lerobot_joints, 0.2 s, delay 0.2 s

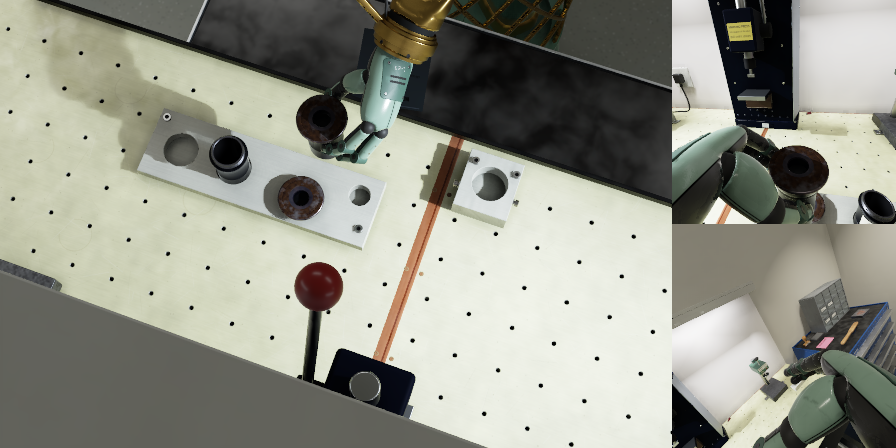R joints 158 18 78 114 82 45 -14, 338 112 440, 23 90 -36, 96 -28 -9, 81, tips 13 -10 103, 18 89 104, 3 90 105. L joints 139 18 -30 118 -9 35 69, 438 402 143, 64 -18 -75, -26 -96 0, 32, tips 12 -12 104, 17 -58 105, 3 -57 105. Torso joints 773. Camera 573 786 1182, -9 -27 -96, -91 42 -3
{"right_j1.pos": 158.3, "right_j2.pos": 18.2, "right_j3.pos": 78.0, "right_j4.pos": 114.3, "right_j5.pos": 82.5, "right_j6.pos": 45.5, "right_j7.pos": -14.0, "right_grip.pos": 100, "right_thumb_x.pos": 12.6, "right_thumb_y.pos": -10.3, "right_thumb_z.pos": 103.3, "right_index_x.pos": 17.8, "right_index_y.pos": 89.0, "right_index_z.pos": 104.3, "right_middle_x.pos": 3.4, "right_middle_y.pos": 89.6, "right_middle_z.pos": 105.3, "left_j1.pos": 139.2, "left_j2.pos": 18.1, "left_j3.pos": -30.4, "left_j4.pos": 117.6, "left_j5.pos": -9.0, "left_j6.pos": 35.3, "left_j7.pos": 68.7, "left_grip.pos": 40, "left_thumb_x.pos": 12.0, "left_thumb_y.pos": -12.3, "left_thumb_z.pos": 104.4, "left_index_x.pos": 17.0, "left_index_y.pos": -57.8, "left_index_z.pos": 105.5, "left_middle_x.pos": 3.0, "left_middle_y.pos": -56.5, "left_middle_z.pos": 104.9, "t1.pos": 772.8}

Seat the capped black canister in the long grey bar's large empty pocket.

{"right_j1.pos": 158.3, "right_j2.pos": 18.0, "right_j3.pos": 78.1, "right_j4.pos": 114.2, "right_j5.pos": 82.5, "right_j6.pos": 45.5, "right_j7.pos": -13.9, "right_grip.pos": 100, "right_thumb_x.pos": 12.6, "right_thumb_y.pos": -10.3, "right_thumb_z.pos": 103.3, "right_index_x.pos": 17.8, "right_index_y.pos": 89.0, "right_index_z.pos": 104.3, "right_middle_x.pos": 3.4, "right_middle_y.pos": 89.6, "right_middle_z.pos": 105.3, "left_j1.pos": 131.9, "left_j2.pos": 17.9, "left_j3.pos": -18.2, "left_j4.pos": 98.7, "left_j5.pos": -13.3, "left_j6.pos": 23.7, "left_j7.pos": 67.6, "left_grip.pos": 21, "left_thumb_x.pos": 14.6, "left_thumb_y.pos": -31.8, "left_thumb_z.pos": 100.5, "left_index_x.pos": 16.7, "left_index_y.pos": -44.7, "left_index_z.pos": 101.5, "left_middle_x.pos": 3.4, "left_middle_y.pos": -50.7, "left_middle_z.pos": 103.0, "t1.pos": 772.9}
